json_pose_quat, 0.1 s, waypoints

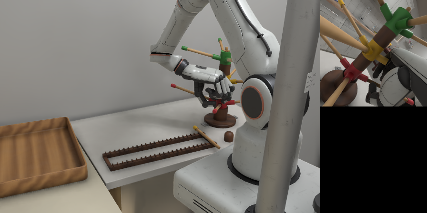R 449 -291 95, -34 -19 -92, -70 -59 39, 5, tips 24 48 155, 25 86 157, 9 61 105, -14 57 93, -30 55 84. Base. Camera -327 658 617, 70 -59 -40, -64 -77 2
{"arm": {"position": [0.449, -0.291, 0.095], "rotation": [0.164, 0.885, -0.420, -0.117], "gripper": 0.005, "thumb": [0.024, 0.048, 0.155], "index": [0.025, 0.086, 0.157], "middle": [0.009, 0.061, 0.105], "ring": [-0.014, 0.057, 0.093], "little": [-0.030, 0.055, 0.084]}, "base": [0.000, 0.000, 0.000]}

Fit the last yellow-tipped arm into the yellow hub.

{"arm": {"position": [0.451, -0.287, 0.105], "rotation": [0.168, 0.885, -0.419, -0.117], "gripper": 0.004, "index": [0.025, 0.086, 0.156]}, "base": [-0.001, 0.000, 0.000]}
